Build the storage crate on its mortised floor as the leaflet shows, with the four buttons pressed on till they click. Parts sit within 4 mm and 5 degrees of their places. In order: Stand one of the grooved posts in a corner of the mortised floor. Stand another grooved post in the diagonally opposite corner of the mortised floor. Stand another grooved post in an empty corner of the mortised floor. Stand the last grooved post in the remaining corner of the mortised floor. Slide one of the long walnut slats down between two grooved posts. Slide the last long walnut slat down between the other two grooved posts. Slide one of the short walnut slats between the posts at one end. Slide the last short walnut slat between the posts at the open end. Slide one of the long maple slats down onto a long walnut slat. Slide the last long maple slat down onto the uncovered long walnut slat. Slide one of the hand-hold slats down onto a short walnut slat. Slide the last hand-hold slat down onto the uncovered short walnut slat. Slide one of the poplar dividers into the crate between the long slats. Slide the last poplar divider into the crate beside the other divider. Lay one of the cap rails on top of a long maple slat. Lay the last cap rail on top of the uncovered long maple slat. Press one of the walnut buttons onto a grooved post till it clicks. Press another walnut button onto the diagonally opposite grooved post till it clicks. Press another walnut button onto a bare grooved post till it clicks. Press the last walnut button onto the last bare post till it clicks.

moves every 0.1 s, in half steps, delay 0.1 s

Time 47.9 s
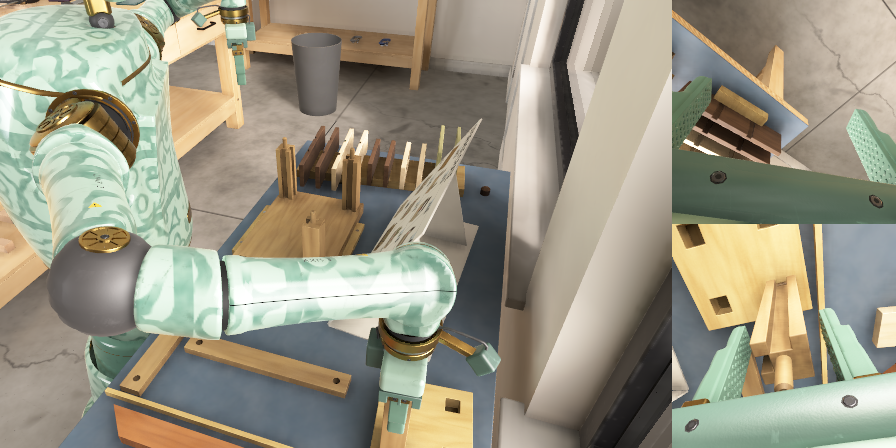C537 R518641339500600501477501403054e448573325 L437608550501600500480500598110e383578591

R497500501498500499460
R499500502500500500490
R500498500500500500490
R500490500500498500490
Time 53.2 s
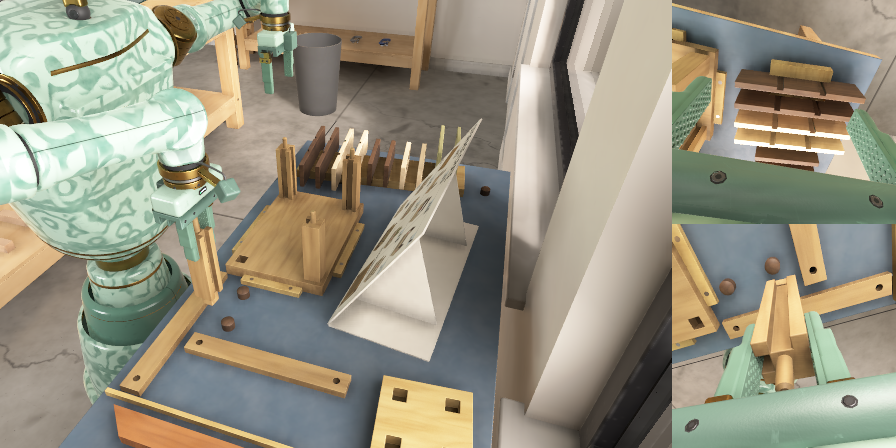C537 R444624402500600499466499406034e402559345 L463608536501600500530500595110e435578598

R517506619503492499500
R517508616
R515512611e586498581
R513516600e574506577
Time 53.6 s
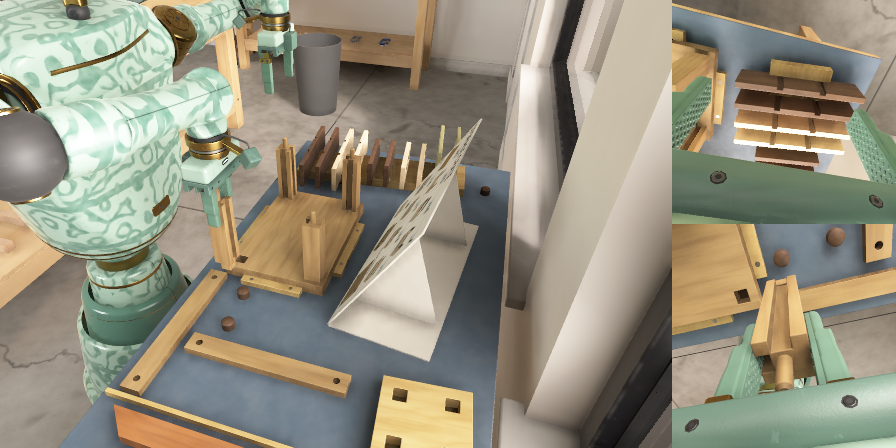C537 R447626422500600500469499405034e417559355 L463608536501600500530500595110e435578598

R510518576e552510559
R506524552e536516540
R504526527e521518523
R501524510
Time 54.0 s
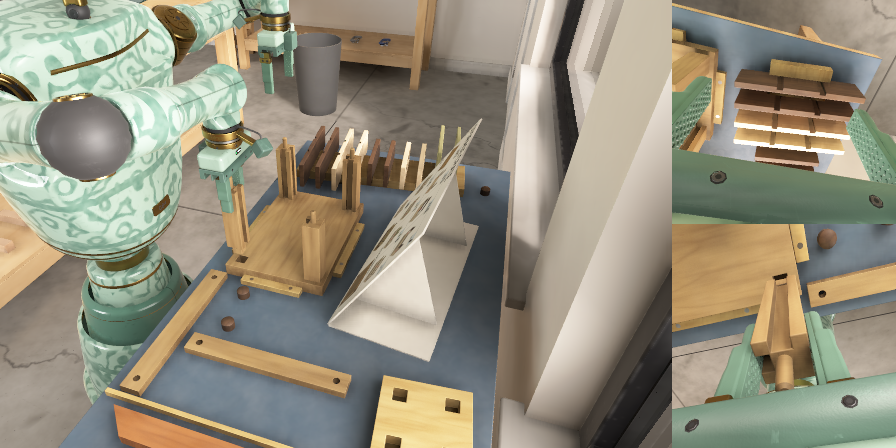C537 R449631437500600500469500405034e430562369 L463608536501600500530500595110e435578598

R499514502
hold
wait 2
R498500499
R498504499
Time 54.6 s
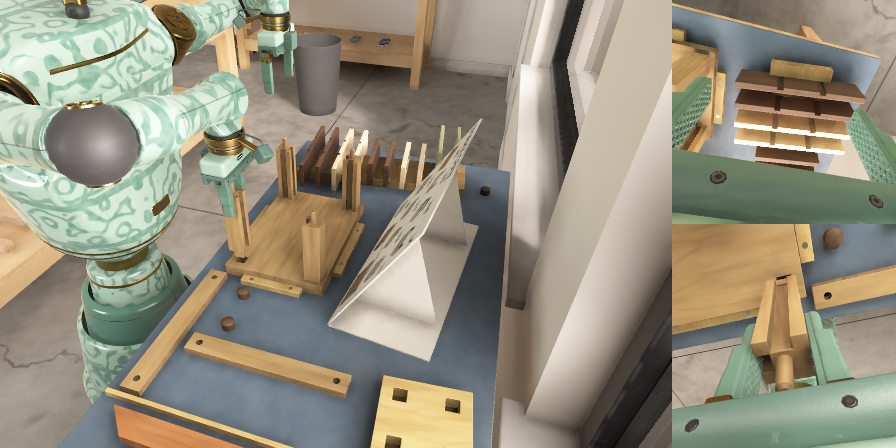C537 R449633437500600500469500405034e430563369 L463608536501600500530500595110e435578598

R498508499498498499500
R498510499
R497510501
R497510501
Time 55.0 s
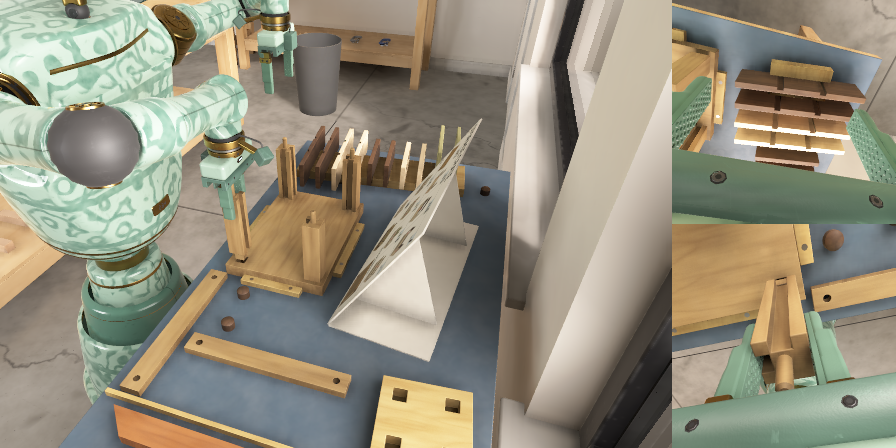C537 R449634437500600500470500405034e430564369 L463608536501600500530500595110e435578598

R500510500
R500510500
R500510500
R498510499
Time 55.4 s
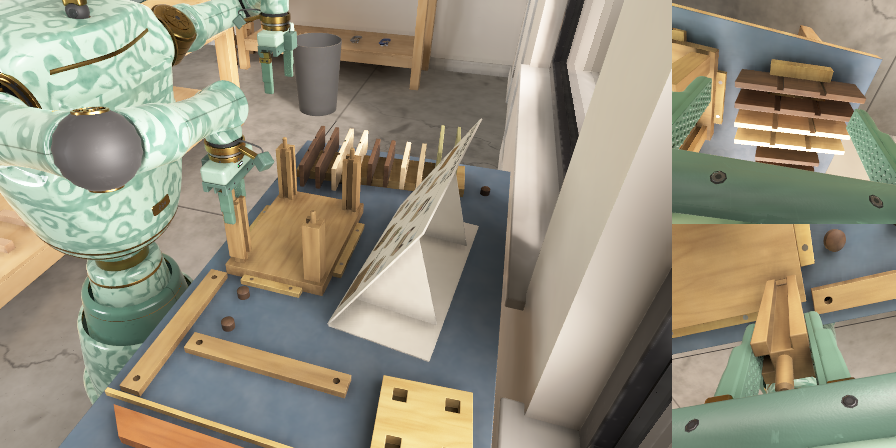C537 R449637437500600500470500405034e431565369 L463608536501600500530500595110e435578598

R498510499
R500510500
R500510500
R500510500
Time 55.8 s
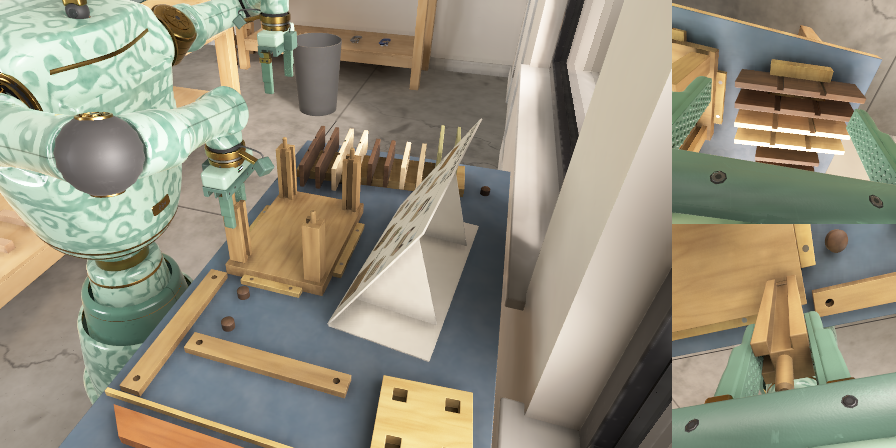C537 R449639437500600500470500405034e431567369 L463608536501600500530500595110e435578598

R500508500
R500506500
hold
R498506499
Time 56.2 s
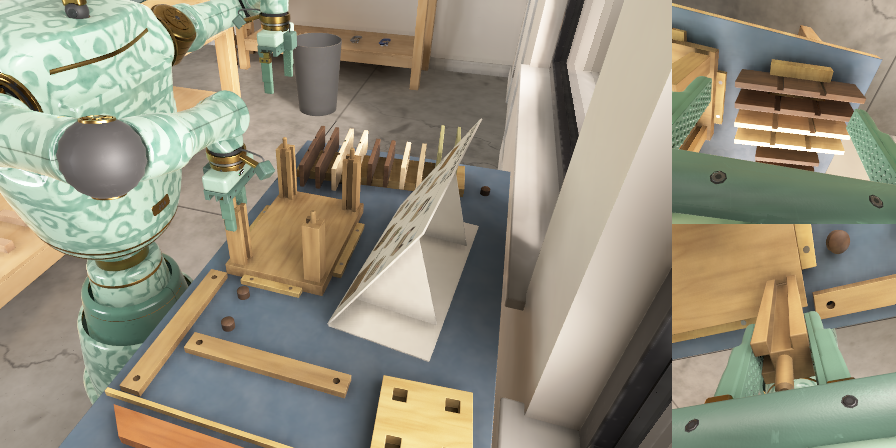C537 R449641437500600500470500405034e431568370 L463608536501600500530500595110e435577598

hold
R500498500
hold
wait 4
R498500499500500500522 L500500500500500500460
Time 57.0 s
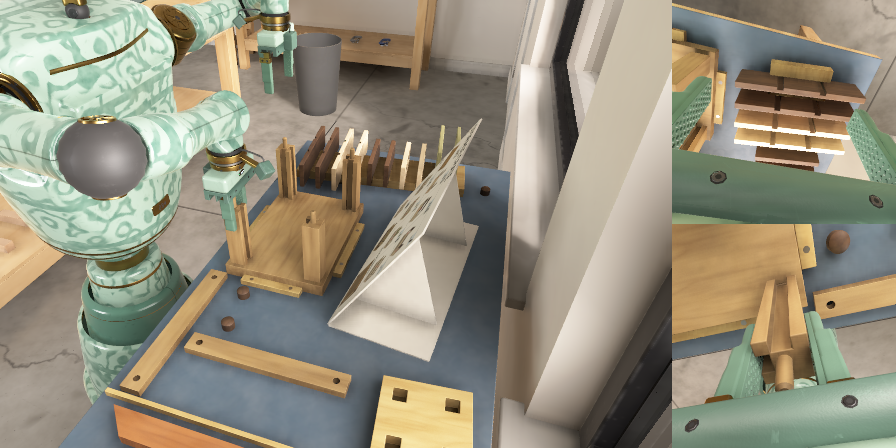C537 R449641437500600500470500405034e431568369 L463608536501600500530500595110e435578598

L500500500500500500460
L498498499500500500460
L498498499500500500460
L499500502500500500471
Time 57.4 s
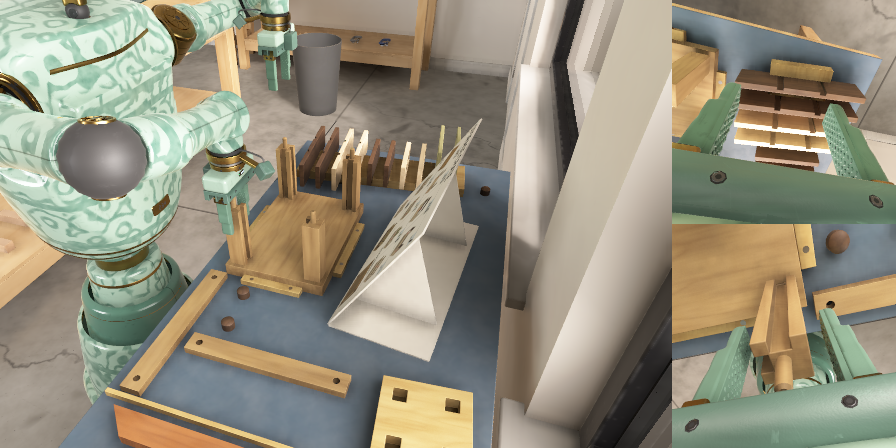C537 R449641437500600500470500405056e431568369 L463608536501600500530500595041e435578598

L499500502
R499494502 L501502503500504500500
R499480502 L511508512502514501500
R500464500 L523520527502530504500
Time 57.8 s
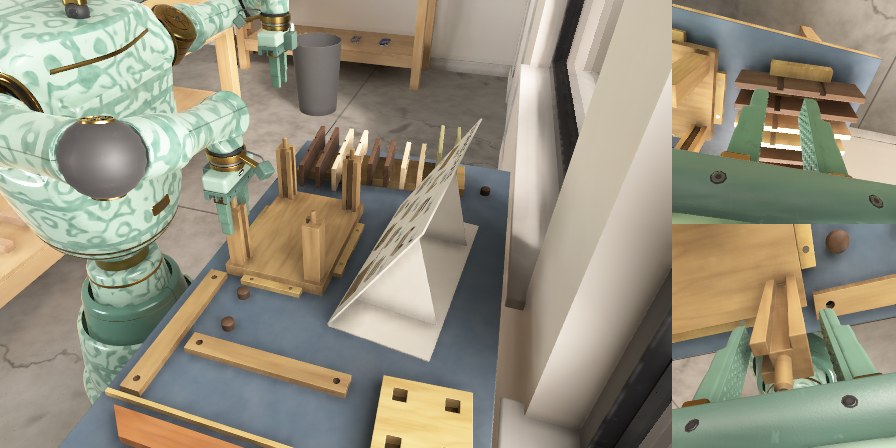C537 R449641437500600500470500405056e431568369 L463608536501600500531500595026e435577598

R500450500 L534532539503552507500
R498438499 L542538549504568508500
R498422489 L544542553506578509500
R497420472 L542542552507582507500
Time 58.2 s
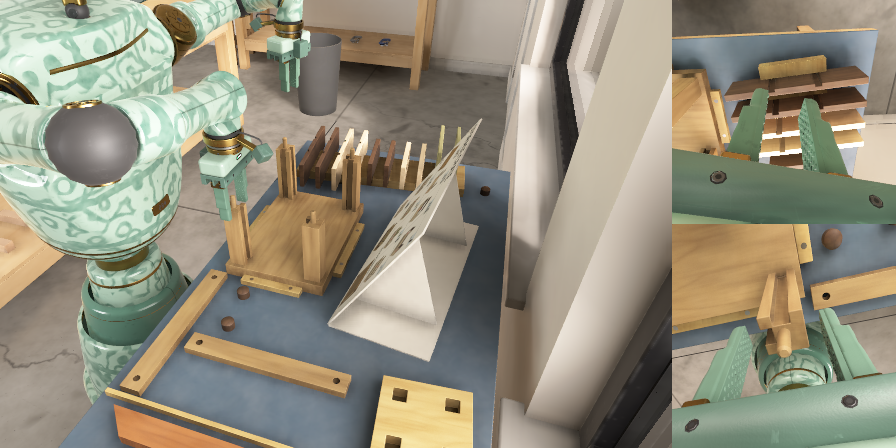C537 R448631437500600500470500405056e430562369 L470614543496600503560500580026e431574600

R494434441 L540544548509582504500
R491458412 L540546545512582503500
R488488394 L539552543513582502500
R487510389 L537558539512578501500
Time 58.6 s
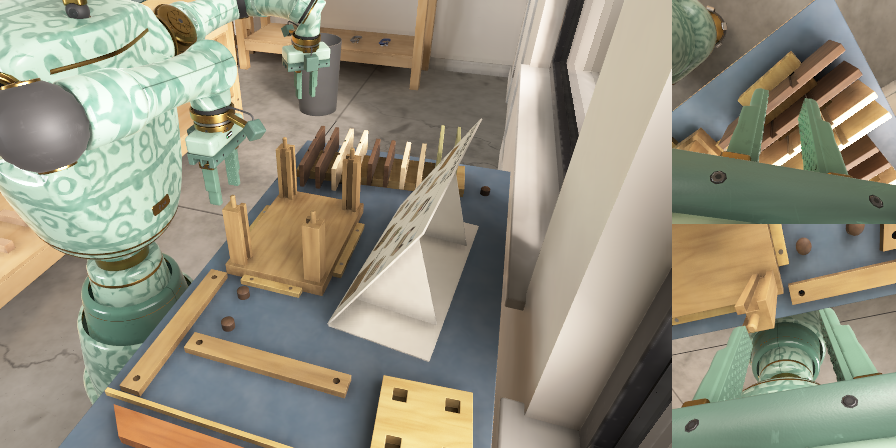C537 R447618426501600500470500405056e420554360 L478624554496599512594500534026e432575600

R487522389 L531560533510570499500
R486528387 L522556522508556498500
R484534386 L513542513504534498500
R481534387 L504526505502516497500
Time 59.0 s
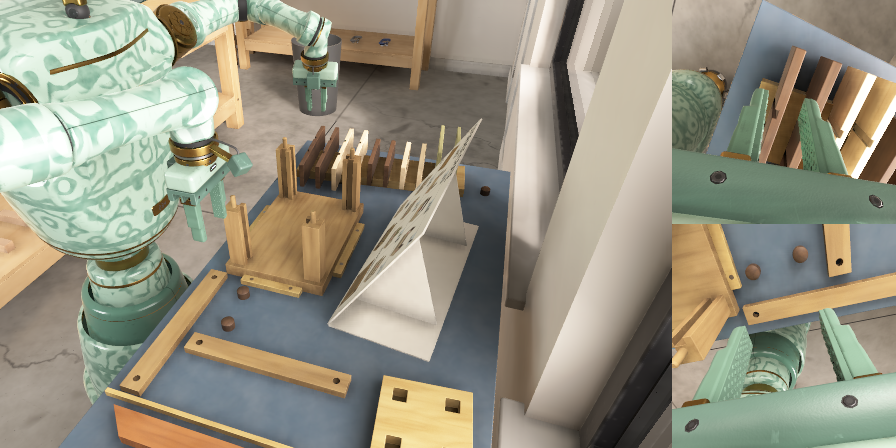C537 R445621403500600501470501405056e402558345 L485636561502598520599501485026e432577600

R480534389497502501500 L502512501
R480534389
R483534388e426524478
R484532394e437520483
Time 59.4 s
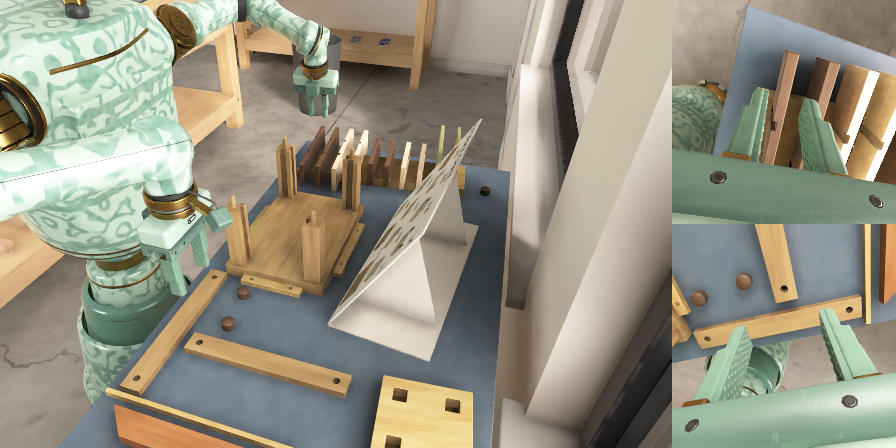C537 R442628380500600501469501405056e385564337 L486640561505598520598500478026e432577600

R486528409e450518489
R488524427e464516493
R493516450
R497508469
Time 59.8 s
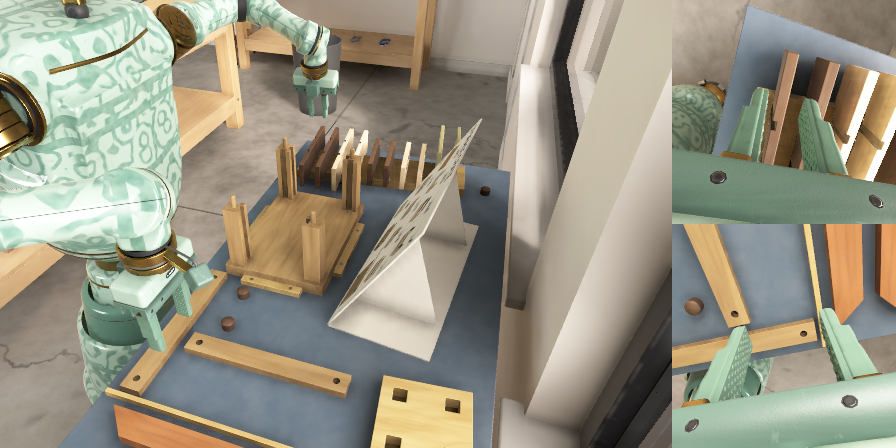C537 R439634362500600501469501405056e373568334 L486640561505598520598500478026e432577600

R497504486
hold
hold
L500514500
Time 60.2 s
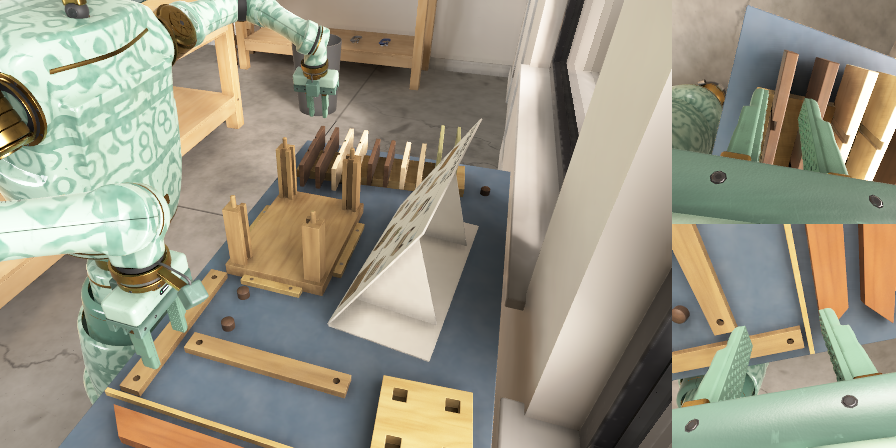C537 R439635358500600500469500405056e371569334 L486640561505598520598500478026e432577600

L502530501
L503550499
L502560501
L500556500
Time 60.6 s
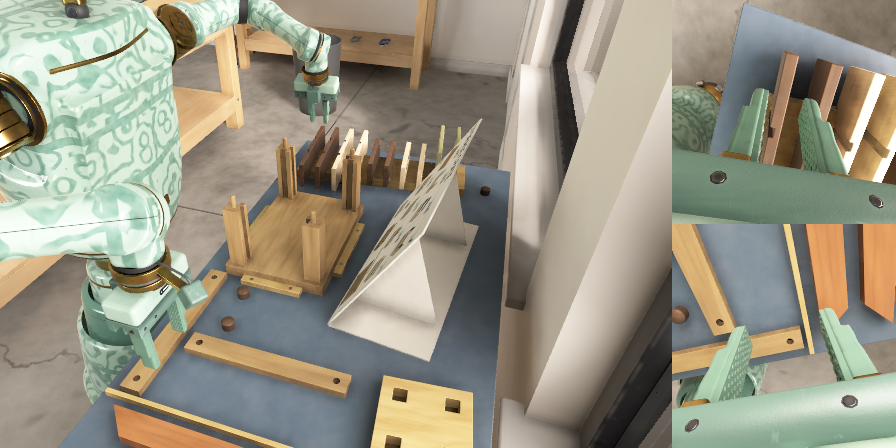C537 R439635358500600500469500405056e371569334 L486647561505598521598500478026e433580599

L500544500
L500530500
L498520499
L497510501
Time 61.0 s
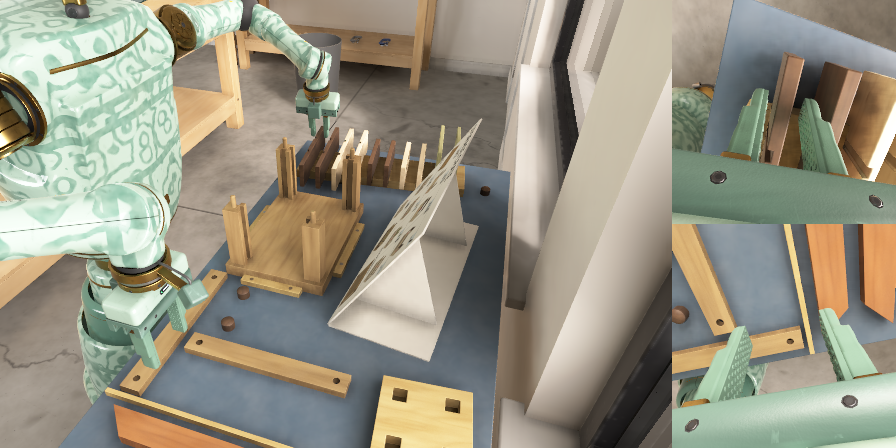C537 R439635358500600500469500405056e371569334 L487655561505598520598500478026e434583599

hold
hold
L500498500
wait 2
L500500500498498499474
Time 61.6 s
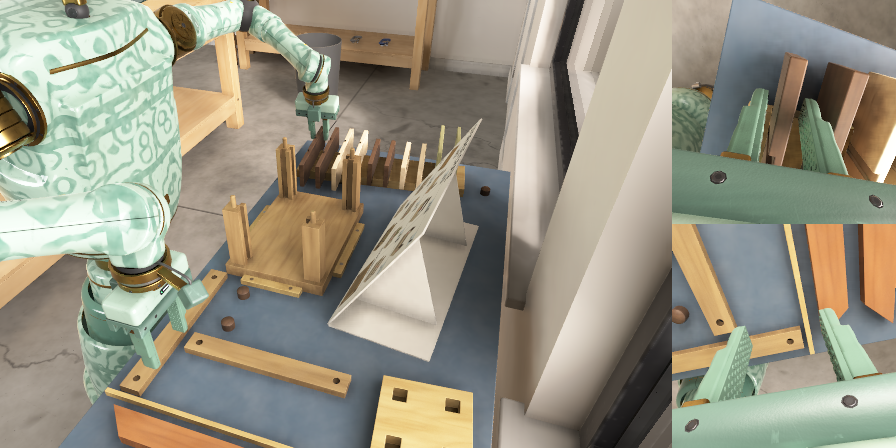C537 R439635358500600500469500405056e371569334 L487657561505598521598500478026e434583599

hold
L499498502500500500500
hold
L500490500
L500476500
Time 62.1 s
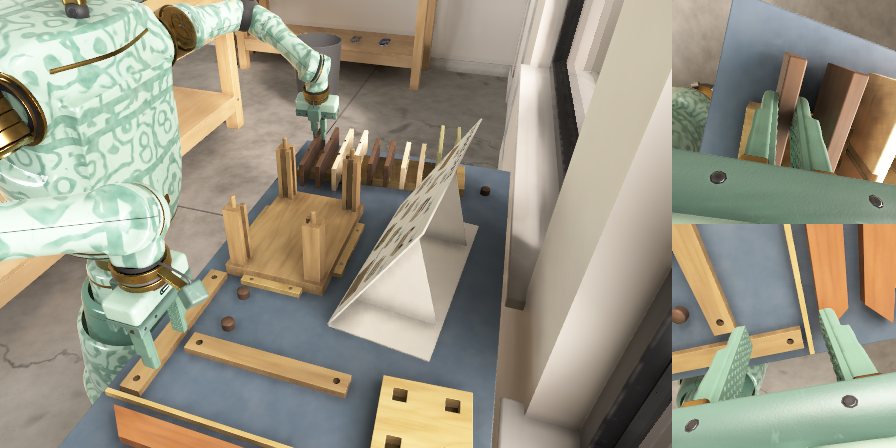C537 R439635358500600500469500405056e371569334 L487657561505598520598499479011e434583599

L500456500
L500440500
L500442500
L498458499
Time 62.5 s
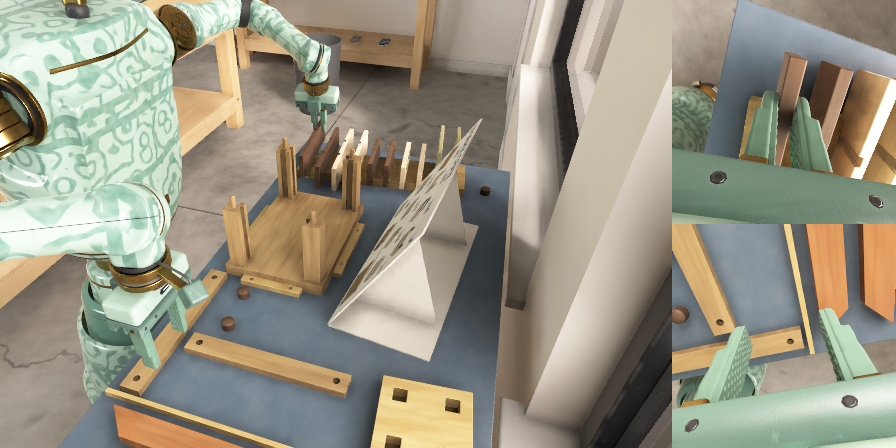C537 R439635358500600500469500405056e371569334 L487649561505598520598499479011e433580599

L500476500
L500490500
hold
hold
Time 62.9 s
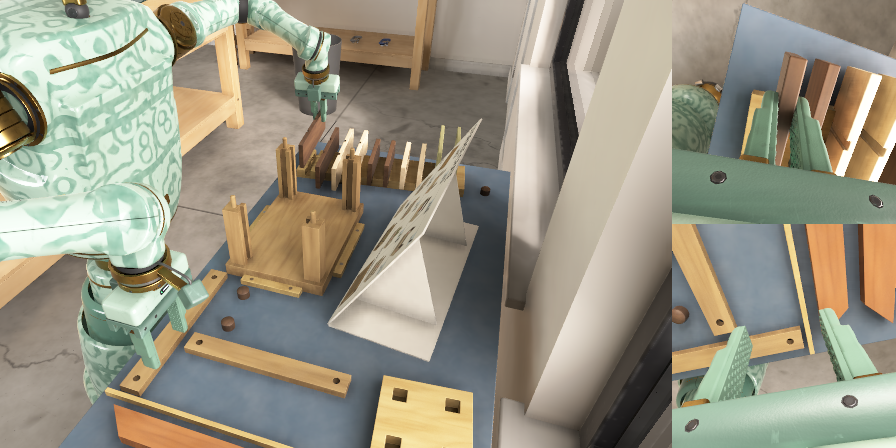C537 R439635358500600500469500405056e371569334 L487643561505598520598499479011e432578600

L499482494500508500500
L500464486500518500500
L502442461500536500500
L502430435499554502500
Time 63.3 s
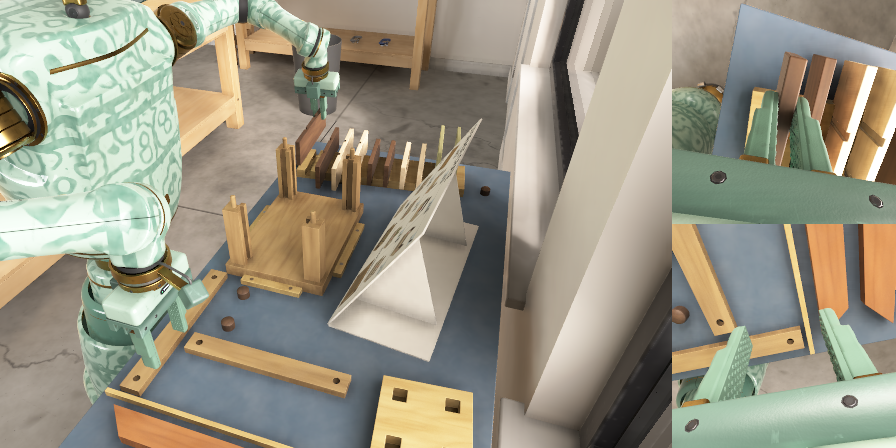C537 R439635358500600500469500405056e371569334 L487639560507598520596499473011e432577600

L503428411499568502500
L504434400498576499500e563550463
L502442398498580499500e569540454
L499446396500582500500e573528448
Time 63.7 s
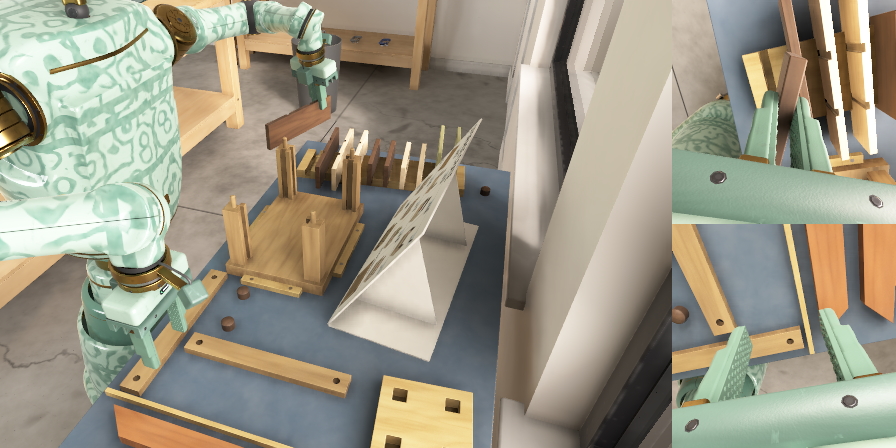C537 R439635358500600500469500405056e371569334 L487626544515598515575499433011e441586595

L497450400500582500500e569506447
L494452400499582502500e564484451
L489452404497582501500e555472453
L482454407497582501500e550472454
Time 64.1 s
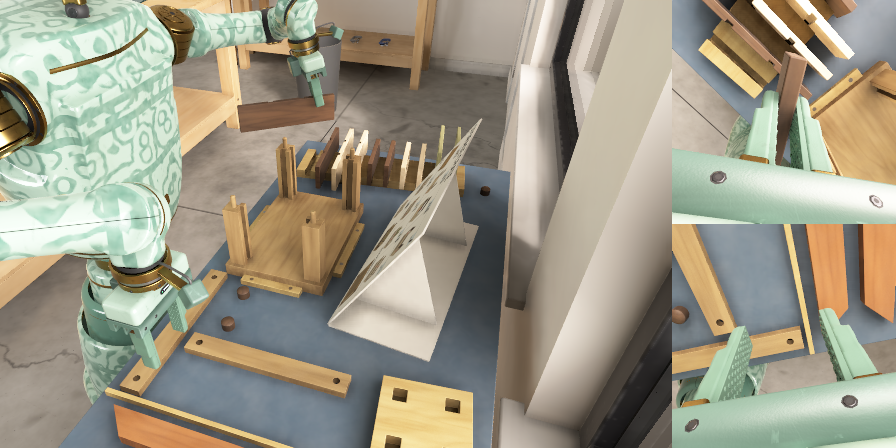C537 R439635358500600500469500405056e371569334 L487614521521598504517500401011e458586582

L474458409497582501500e546472449
L466462410499582502500e545476446
L457468412499580502500e543482442
L451474410499582502500e542486437
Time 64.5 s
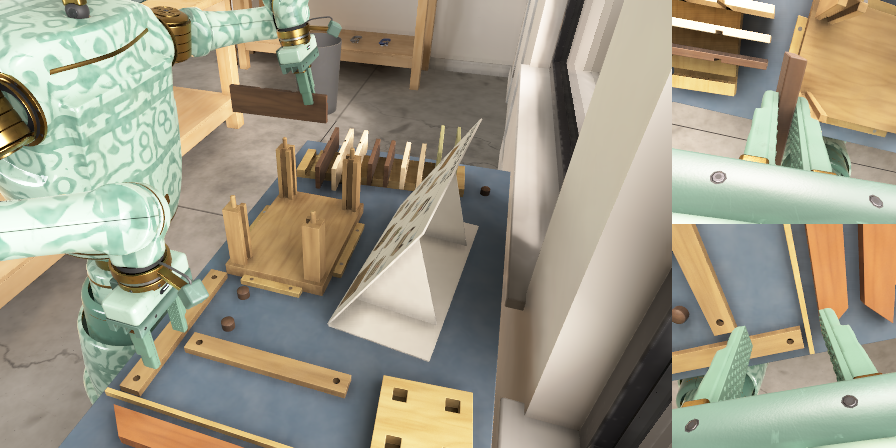C537 R439635358500600500469500405056e371569334 L481606502520598492459500409011e468581571

L448478408499582502500e543494428
L448480408497582501500e539494423
L447484405499582502500
L445486402499582502500
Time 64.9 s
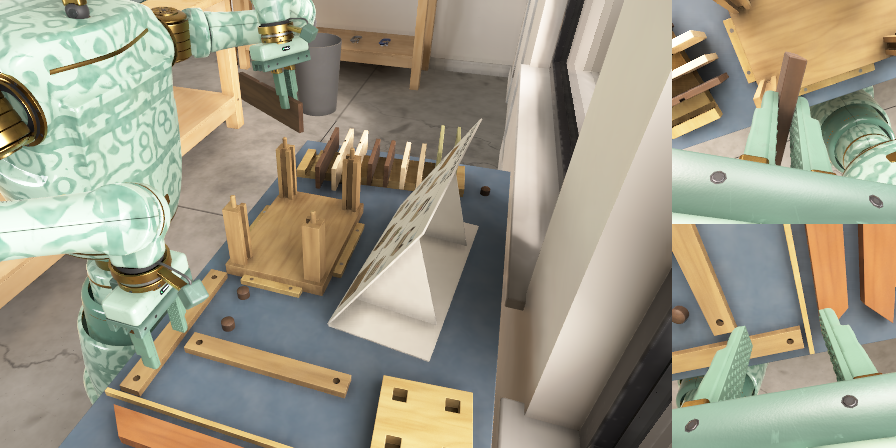C537 R439635358500600500469500405056e371569334 L471601483512598482415501447011e476579554

L443490398499580502500e529502390
L442496395499578502500
L443506398497572501500
L446520404497564501500e501526390
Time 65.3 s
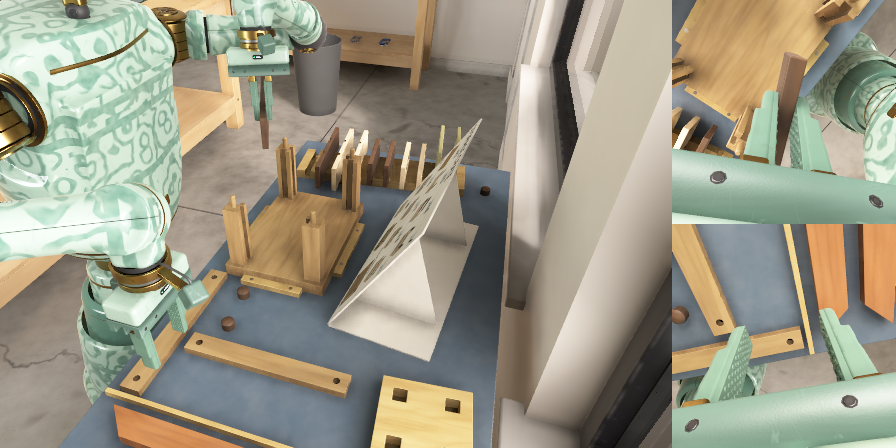C537 R439635358500600500469500405056e371569334 L460600462500598480400500502011e481581530

L459540428497546501500e494536419
L473552454499526502500
L487548480499510502500
L497534493
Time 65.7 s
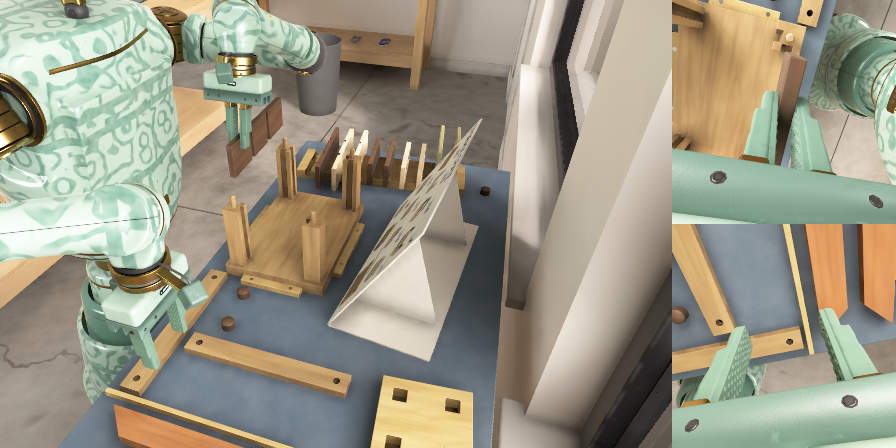C537 R439635358500600500469500405056e371569334 L452608448493598480405500531011e480589518

L500516500
hold
hold
hold
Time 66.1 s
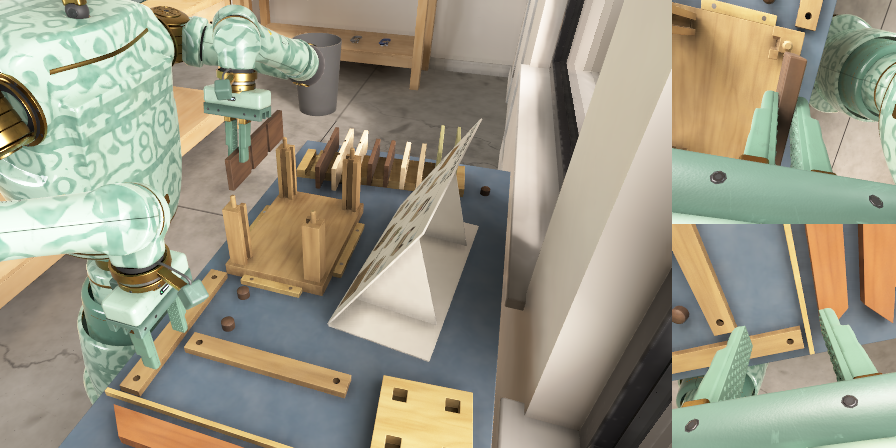C537 R439635358500600500469500405056e371569334 L452611448493598480405500531011e479591518

L502510504
L507522504500498500500
L505530503
L502530501
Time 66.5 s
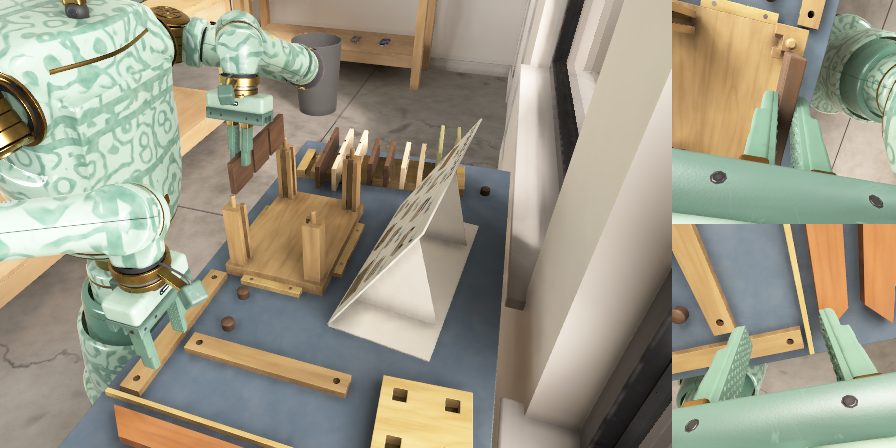C537 R439635358500600500469500405056e371569334 L453615448493598479405500530011e479593519

L499526502
L499520502
L499514502
L499510502
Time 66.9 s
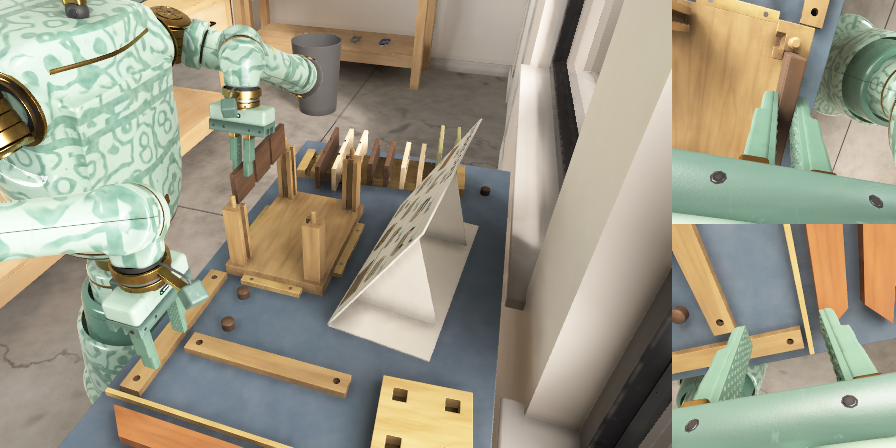C537 R439635358500600500469500405056e371569334 L453620448493598479405500530011e478599520

hold
hold
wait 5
L497512501
L497530501
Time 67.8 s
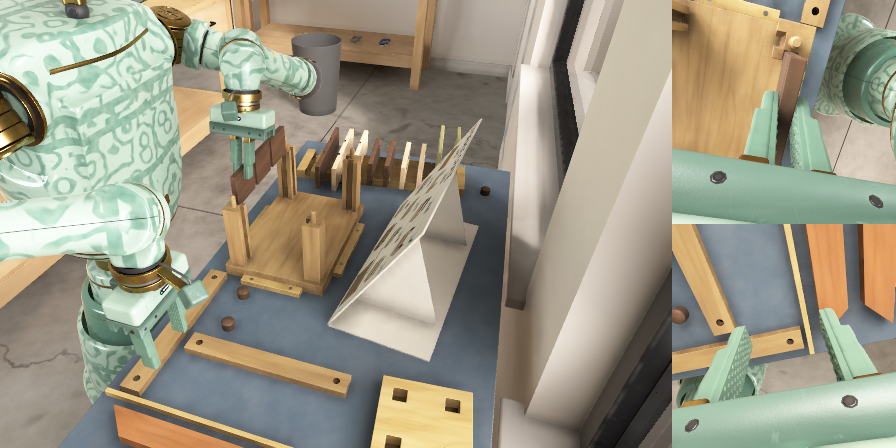C537 R439635358500600500469500405056e371569334 L453621448493598479405500530011e478600521

L499554502e480560506
L499572502
L497582501
L497580501
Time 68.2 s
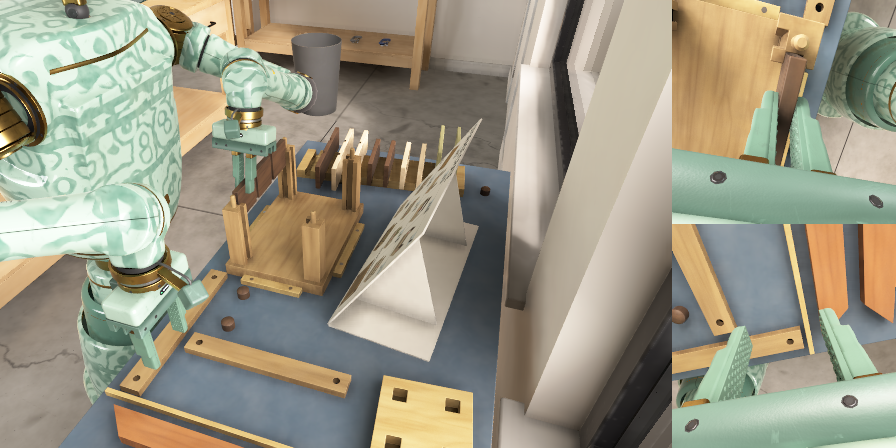C537 R439635358500600500469500405056e371569334 L453631448493598480405500530011e474611522

L497574501
L499562502498500499500
L499546502
L499498502
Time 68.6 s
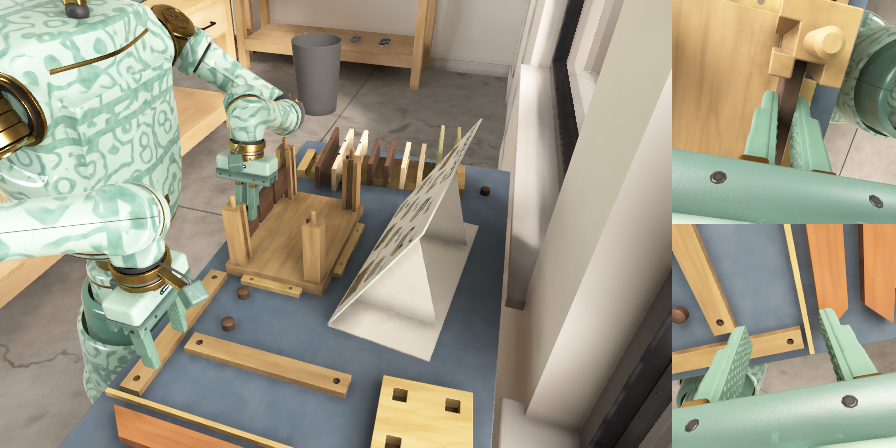C537 R439635358500600500469500405056e371569334 L453646448494598479405500530011e466624524

hold
hold
L500500500
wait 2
Le507490504
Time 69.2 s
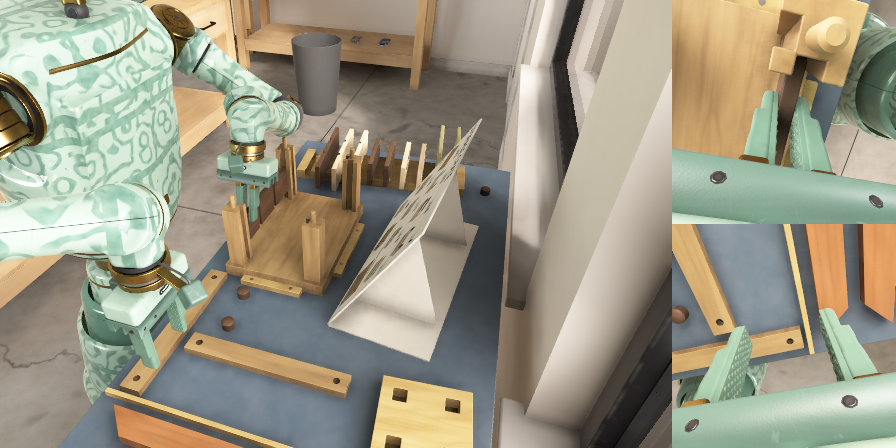C537 R439635358500600500469500405056e371569334 L453646448494598479405501530011e466624524

Le514480507
L502496501e519474508
Le513480506
hold
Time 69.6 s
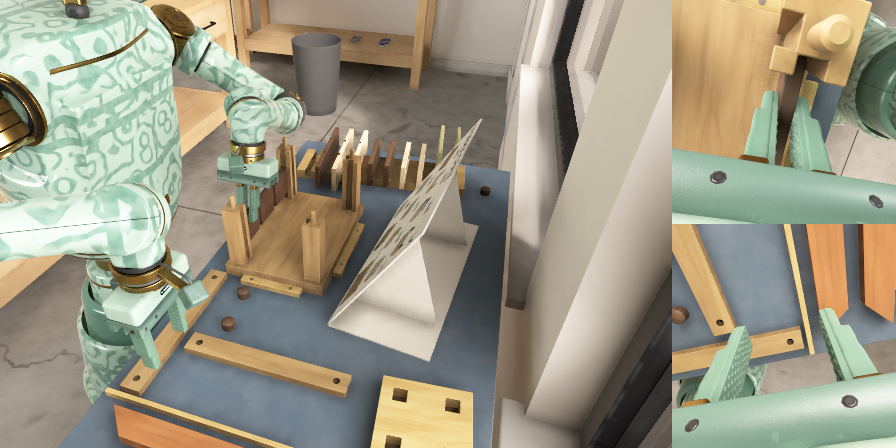C537 R439635358500600500469500405056e371569334 L454646448494598479405500530011e468620525

hold
hold
hold
Le509484504
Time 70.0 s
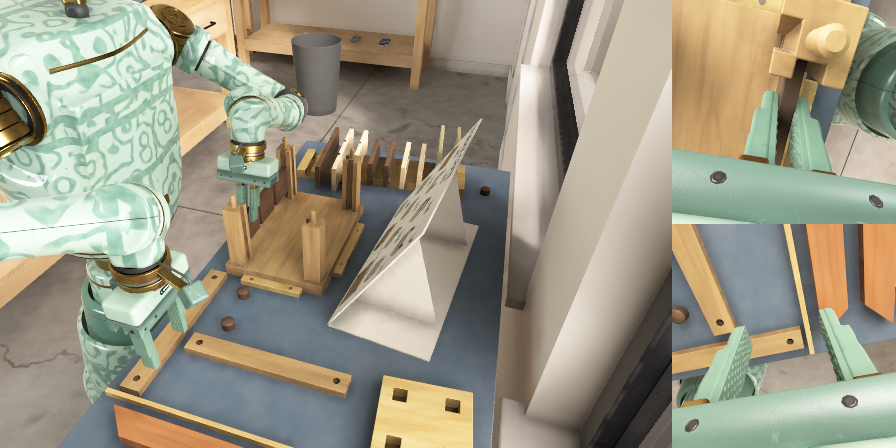C537 R439635358500600500469500405056e371569334 L454646448494598479405500530011e468620526

Le525460509
Le534440513
L501500503e534430513
Le531426511
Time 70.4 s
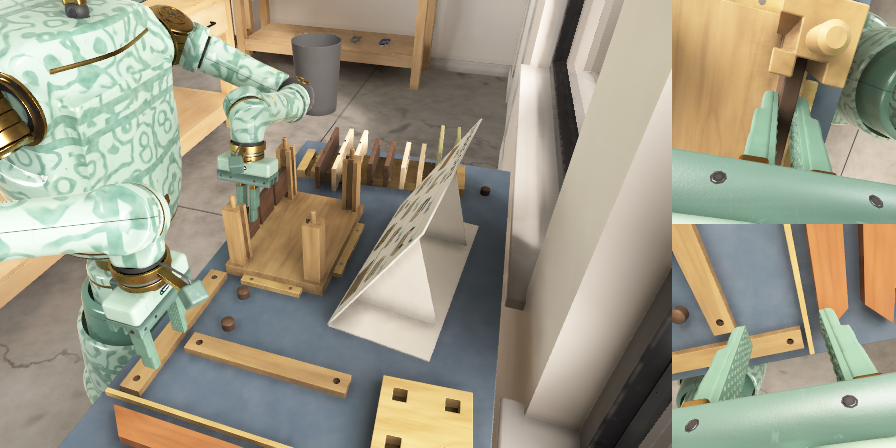C537 R439635358500600500469500405056e371569334 L453646448494598479405501530011e474610528

Le527424506
L501498503e519440503
Le511466502
hold
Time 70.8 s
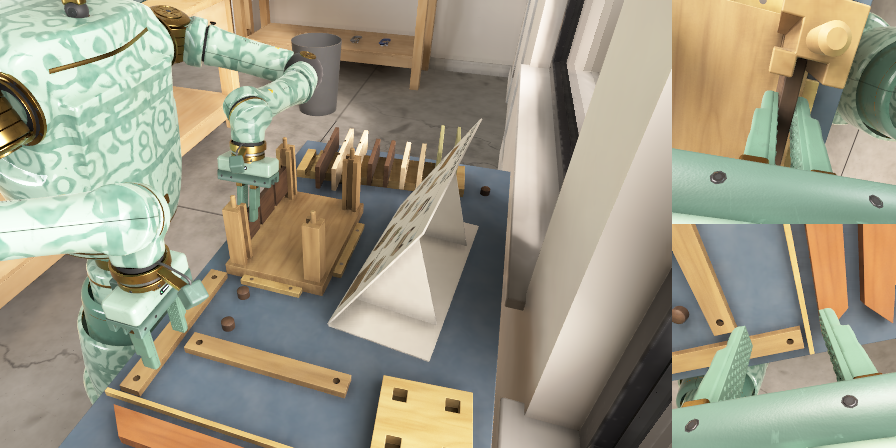C537 R439635358500600500469500405056e371569334 L454646448494597479405501530011e478599529

hold
L498510499
L497520501
L497524501
